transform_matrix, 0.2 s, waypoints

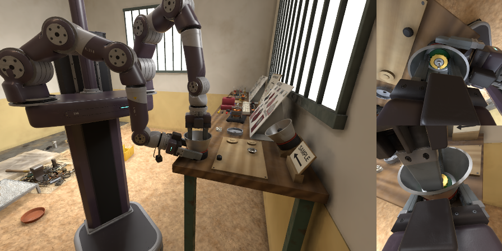R 357 262 22, 52 78 -33, 83 -55 0, 84. L 359 265 53, 0 0 -100, -64 -77 0, 47. Base. Camera 808 -161 332, -73 61 -31, 64 77 0
right matrix: 0.181 0.832 0.524 0.357 0.277 -0.554 0.785 0.262 0.944 0.003 -0.331 0.022; gripper: 0.084
left matrix: 0.772 -0.636 0.004 0.359 -0.636 -0.772 -0.001 0.265 0.003 -0.001 -1.000 0.053; gripper: 0.047
base: 0.000 0.000 0.000

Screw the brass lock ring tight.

right matrix: 0.182 0.832 0.523 0.357 0.278 -0.554 0.785 0.262 0.943 0.003 -0.333 0.022; gripper: 0.074
left matrix: 0.974 -0.225 0.003 0.360 -0.225 -0.974 -0.001 0.265 0.003 0.000 -1.000 0.053
